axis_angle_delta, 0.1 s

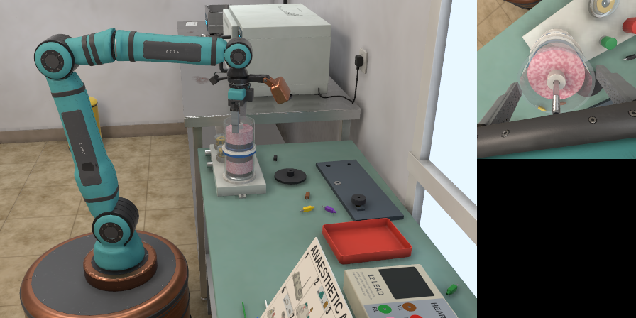R 492 38 228, 0 0 -100, 9 100 0, 110. Base. Camera 685 -1605 849, -11 90 -41, 99 11 -1

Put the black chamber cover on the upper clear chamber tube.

position: 0.3 -0.1 3.4; rotation: 0.25 -0.96 -0.13 0.1
base: 0.0 0.0 0.0
